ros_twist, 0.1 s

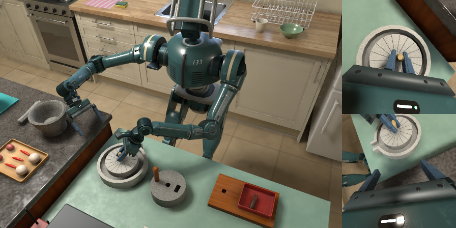R 505 -320 150, 17 63 -76, 97 -26 0, 110. L 564 -134 82, 40 -50 -77, -78 -62 0, 18. Base. Camera 1155 464 1076, -64 -35 -68, -44 90 -5

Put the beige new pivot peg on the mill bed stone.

right_twist: {linear: {x: 0.000, y: 0.000, z: 0.000}, angular: {x: 0.00, y: 0.00, z: 0.00}}
right_gripper: {position: 0.110}
left_twist: {linear: {x: 0.000, y: 0.000, z: 0.000}, angular: {x: 0.03, y: 0.05, z: 0.00}}
left_gripper: {position: 0.045}
cmd_vel: {linear: {x: 0.000, y: 0.000}, angular: {z: 0.00}}
